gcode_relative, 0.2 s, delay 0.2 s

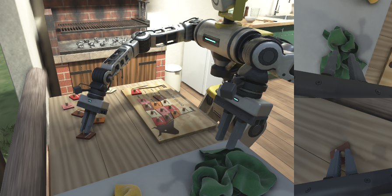R 643 62 27, 43 39 -81, 68 -73 0, 10. L 314 420 173, 25 4 -97, 15 -99 0, 25. Base. Camera 613 746 498, -26 -84 -47, -95 30 0

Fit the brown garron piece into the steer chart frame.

T1 G91 G1 X-24.8 Y-19.4 Z22.7 A0.0 B-0.1 C3.7 S7.5
